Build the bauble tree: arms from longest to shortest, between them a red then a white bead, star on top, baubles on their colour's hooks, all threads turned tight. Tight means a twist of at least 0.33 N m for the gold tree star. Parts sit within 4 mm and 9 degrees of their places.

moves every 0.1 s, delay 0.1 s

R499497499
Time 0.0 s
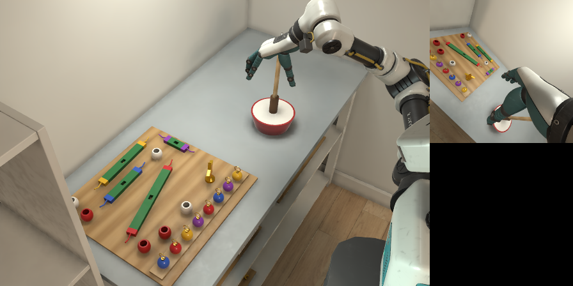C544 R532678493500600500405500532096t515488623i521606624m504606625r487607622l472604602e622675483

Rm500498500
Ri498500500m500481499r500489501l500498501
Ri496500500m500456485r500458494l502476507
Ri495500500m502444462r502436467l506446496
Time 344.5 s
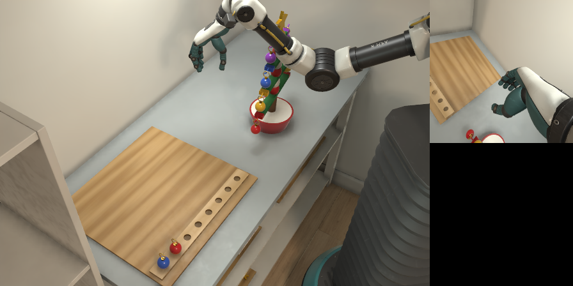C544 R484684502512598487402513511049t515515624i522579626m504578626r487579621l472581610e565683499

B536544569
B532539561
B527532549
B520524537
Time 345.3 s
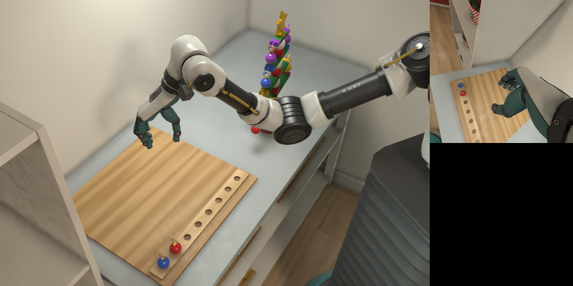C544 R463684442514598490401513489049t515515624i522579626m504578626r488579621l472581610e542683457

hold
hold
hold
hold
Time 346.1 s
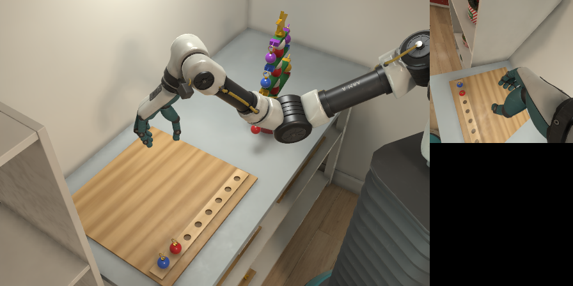C544 R463685442514599490401513490049t515515624i522579626m504578626r488579621l472581610e542683456

R505520486499507502500
R507529482498508503500
R508540478497509503500
R508544477496509503500
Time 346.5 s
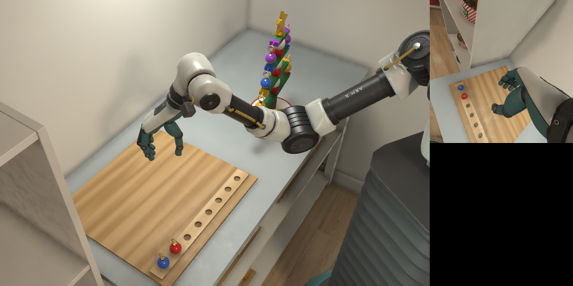C544 R465696435509599486400509500049t515515624i522579626m504578626r488579621l472581610e549692452

R508547477496510503500
R508548478496510504500
R508548479496511504500
R507549480496512504500
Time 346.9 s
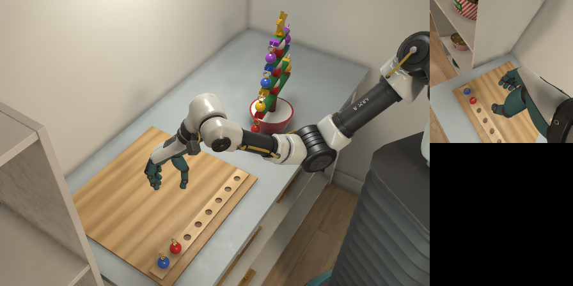C544 R467716426502598480401505514049t515515624i522579626m504578626r488579621l472581610e561703447

R507549481497512504500
R506548482497511504500
R505545485498510504500
R504538488498507503500
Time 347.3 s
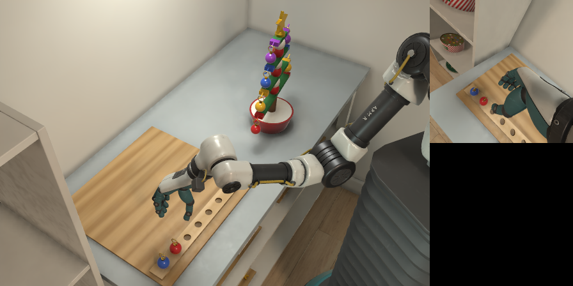C544 R468736419494597476404501529049t515515624i522579626m504578626r488579621l472581610e571709441

R503528492499504502500
R501518496
R501508498
hold
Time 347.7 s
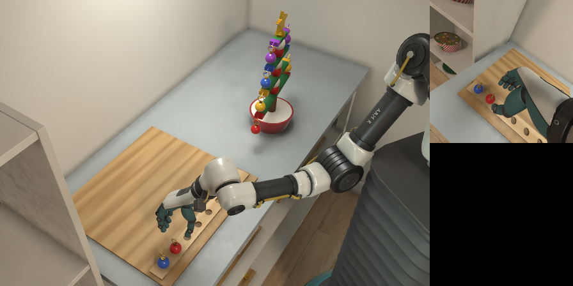C544 R469745417492596475405500532049t515515624i522579626m504578626r488579621l472581610e574710440

hold
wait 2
R499503497t500501500i499499500
R498510495
R498520493501499500500
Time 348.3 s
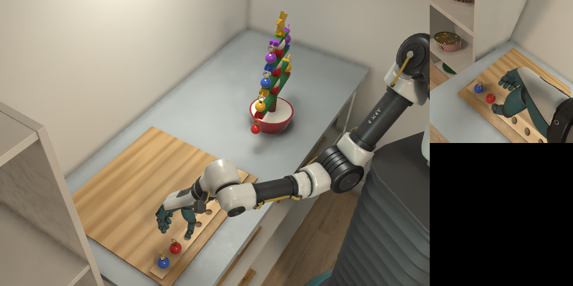C544 R468746417492597475405500532048t515515624i521579626m504578626r488579621l472581610e574710439

R498526493
R499527495
R500522498
R501516500
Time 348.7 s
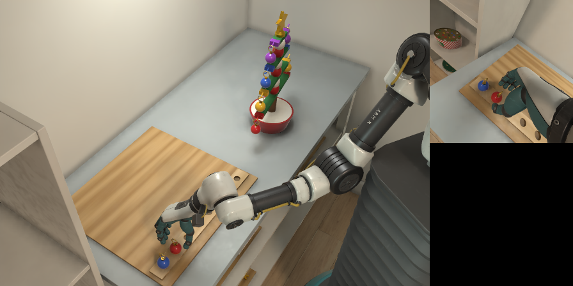C544 R467756415492597476405500531048t515515624i521578626m504578626r488579621l472581610e573709438

R501511500
R501505500
R501500500500500500500
hold
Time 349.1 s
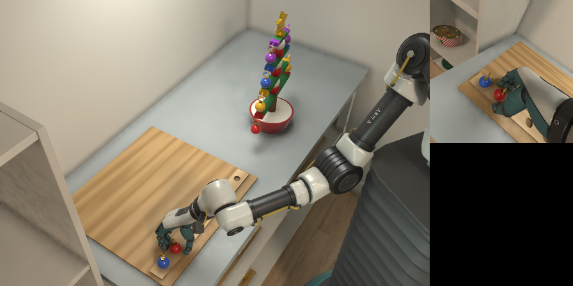C544 R467761415492597476405500531048t515515624i521578626m504578626r488579621l472581610e573709438

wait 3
Rt500506500i500493500m500494500r500494500l500496500
Rt500502500i500498500m500499500r500493500l500493500
Rt500506499i500496499m500498499r500493500l500493500
Rt500504500i500493500m500494500r500495500l500497500
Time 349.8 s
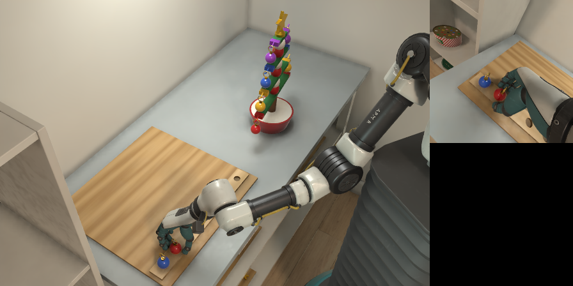C544 R467761415492597476405500531041t515519624i521574626m504576625r488573622l472575610e573709438

Ri500494500m500495500r500495500l500496500
Rt500503500i500495500m500495500l500496500
Rt500504500m500496500
Rt500504500
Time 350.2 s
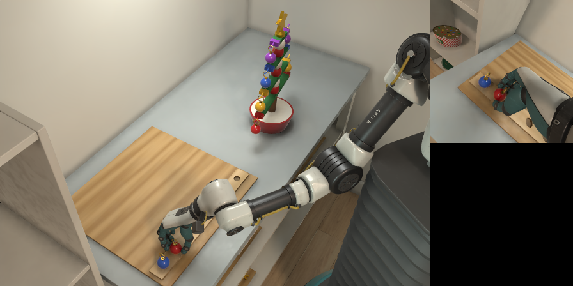C544 R467761415492597476405500531031t515523624i521569626m504570625r488568621l472570610e573709438

Ri500496499m500500499r500495500l500495500
Rt500505499i500494499m500500499
Rt500506498
R501491499t501507498m500499500r500499500
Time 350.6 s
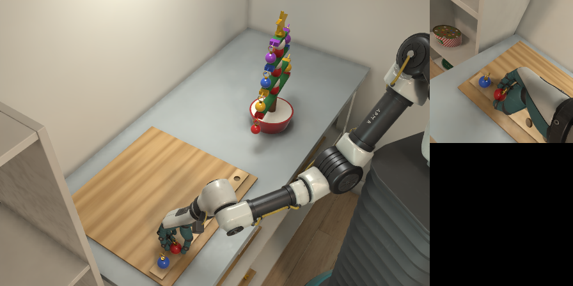C544 R467761415492597476405500531029t515524624i521568626m504569625r488563621l472566610e573709438

R502483500t501505499m500498500r500498500l500498500
R505472501500499500500
R509468503500498501500t501506499i500494499r500499500
R517469506499496502500t501508499i500494499
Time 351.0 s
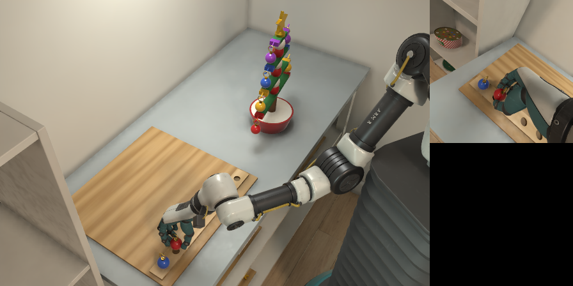C544 R469752415492597476405500530029t515524624i521567626m504568625r488562621l472564610e575710439

R526476511499493502500
R536478515499490502500t501510498i500493498m500498499
R543478518499489503500
R548478518498488503500i499492498m500497499r500499500l500499500
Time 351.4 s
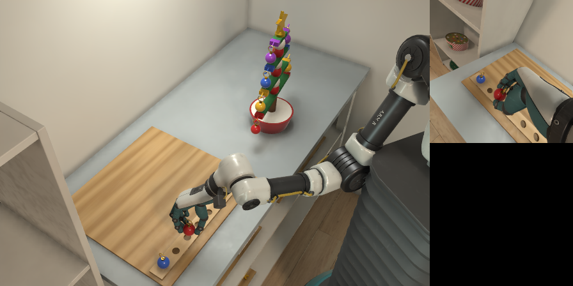C544 R481743421491596473402496519028t515525624i521567626m504568625r488562622l472564610e586717447

R551479518497488503500
R552480515497489503500
R553482514496490503500
R550484511496491503500
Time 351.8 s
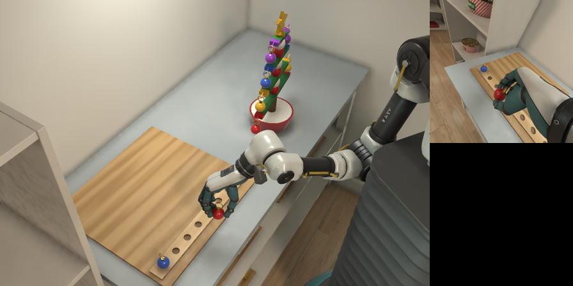C544 R502735427491594468400492504028t515525624i521567626m504568625r488561622l472563610e603721461

R545488507495493503500t501509498
R533492504496495502500m500498500
R521495501497497501500
R510497500
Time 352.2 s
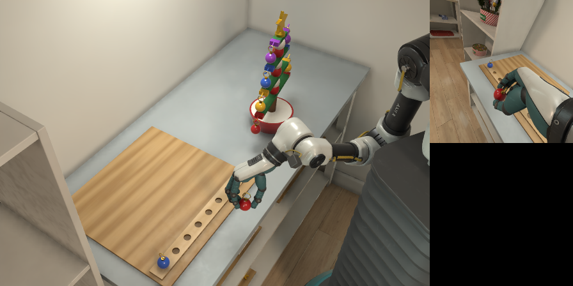C544 R516732430490592463401488497028t515524624i521567626m504568625r488561621l472563610e615720471

hold
Rt500508499i500493499
hold
hold
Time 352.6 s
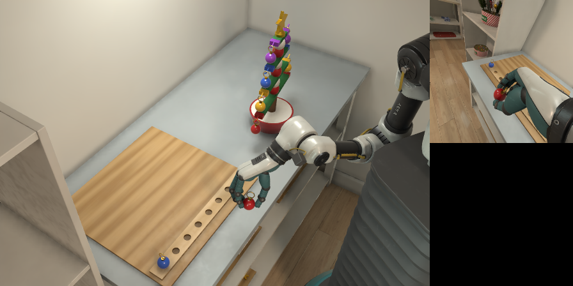C544 R517732430491592462401489497028t515524624i521567626m504568625r488561621l472563610e616720472

Rt501507499i500494499
Rt501505499i500495499
R499500498t501504499i500496499m500499500
Rt501503499
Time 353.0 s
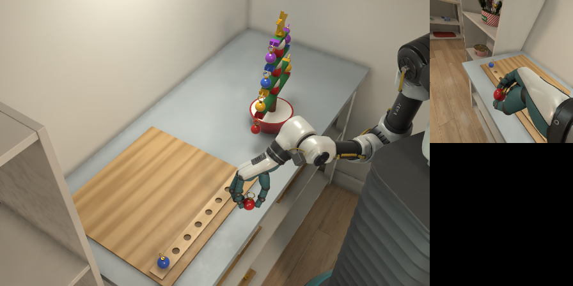C544 R516732430491592462401489497029t515523625i521567626m504568625r488561621l472563610e616720472

hold
Rt501503500i500497499
Rt501504500
Rt501506499i499496499
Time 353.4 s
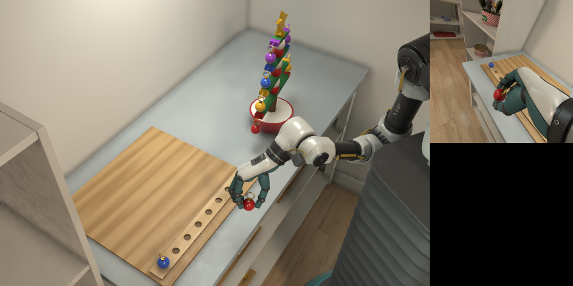C544 R516732429491592462401489497029t515522625i521566626m504567625r488561621l472563610e616720472

B499499498
Rt500505499i500497499 B496496493
B492491485
B487486477
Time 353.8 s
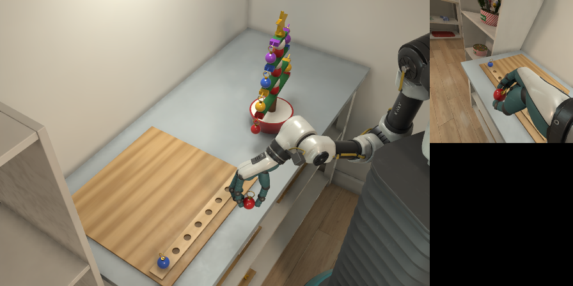C544 R517732433490592463401489499029t515523624i521567626m504568625r488561621l472563610e618720474

R502498502t500506499 B482481469
Ri499496499 B478478463
Rt501506499 B474474456
B471472451
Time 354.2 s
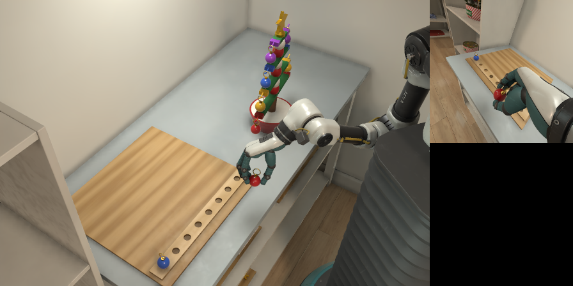C544 R524732457486592464401489509029t515523624i521567626m504568625r488561621l472563610e629720488

B469469447
B468468445
B467467443
B466467442
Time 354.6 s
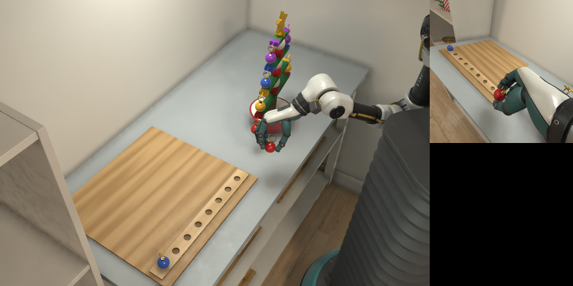C544 R540732491481592466404489525029t515523624i521567626m504568625r488561621l472563610e648720504

B467468444
B468469446
B470470448
B472472452
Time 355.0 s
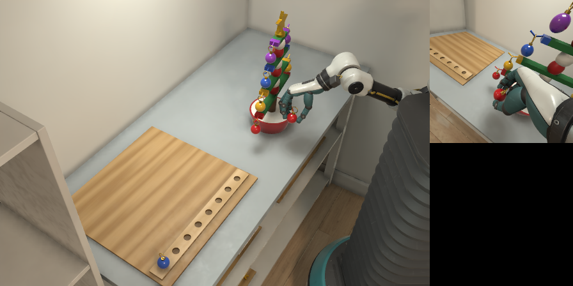C544 R561732522475592470409489540029t515523624i521567626m504568625r488561621l472563610e669720517

B475475458
B479479465
B484483471
B488488479
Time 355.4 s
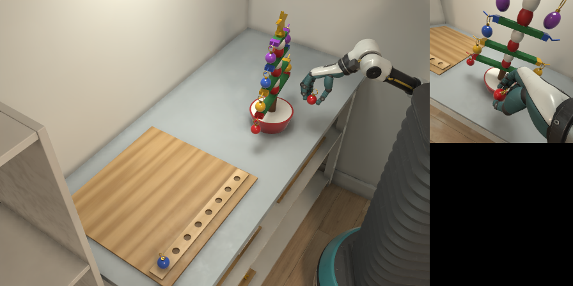C544 R579732541472592473414489549029t515523624i521567626m504568625r488561621l472563610e685720524

B493493487
hold
hold
R498499500 B500500500
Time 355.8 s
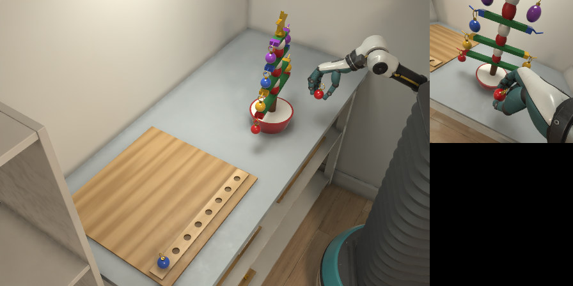C544 R582732545472592473415489551029t515523624i521567626m504568625r488561621l472563610e688720525

R500500506501499499500
R501500515501498498500
R501501528501497498500
R500502539501496499500
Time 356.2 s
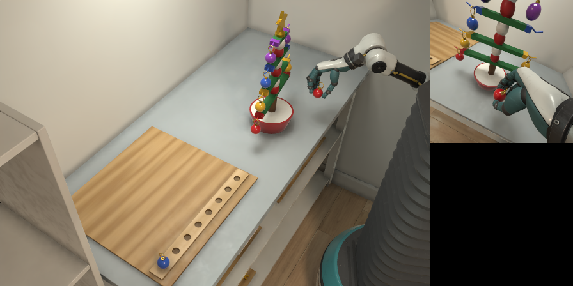C544 R582732550474593474414490549029t515523624i521567626m504568625r488561621l472563610e690717538

R500504547502495499500
R499504552502494499500
R497504553502493498500t500506499
R493505553502493498500t500507499m501498499
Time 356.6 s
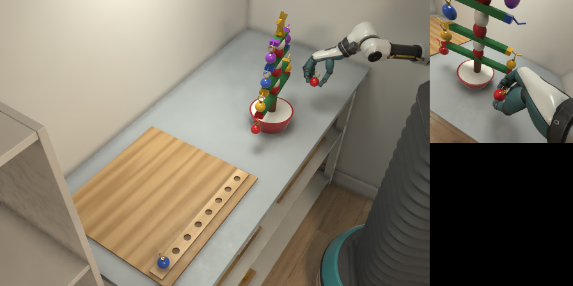C544 R582735571478594474410491542029t515523624i521567626m504568625r488561621l472563610e695699568

R486506552503491497500
R479507549503490495500i500495499
R473507540503489494500
R470507527502489494500
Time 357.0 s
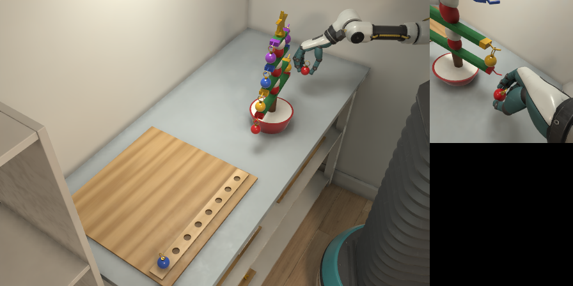C544 R575738591487596474404495529029t515523625i521567626m504567625r488561621l472563610e682694576

R473506513502491495500
R479505501501494496500
R487504493501497498500
R492504489i500496499m500499500
